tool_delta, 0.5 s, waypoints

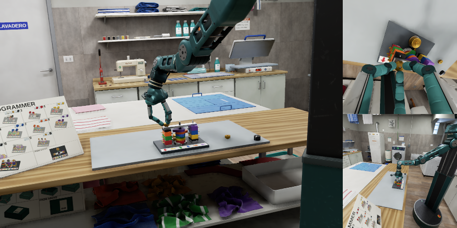R -43 337 1273, 29 96 4, 95 -29 15, 16, tips 0 -18 151, 14 8 151, -12 7 150. Base. Camera 473, -1 23 97, 100 5 0

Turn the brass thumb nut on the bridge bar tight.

R502502503501469607499t500501500i498499500m499500500 B500500500
